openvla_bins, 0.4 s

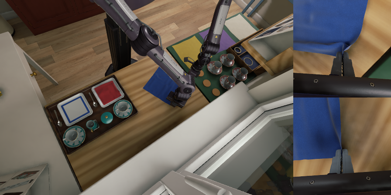R 172 39 933, -7 28 96, 84 53 -9, 2. L 277 -122 1006, -34 55 76, 44 -62 65, 2. Base. Camera 886, 12 -35 -93

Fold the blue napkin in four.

130 129 127 128 127 128 41 131 125 128 128 127 128 41 128 128 128
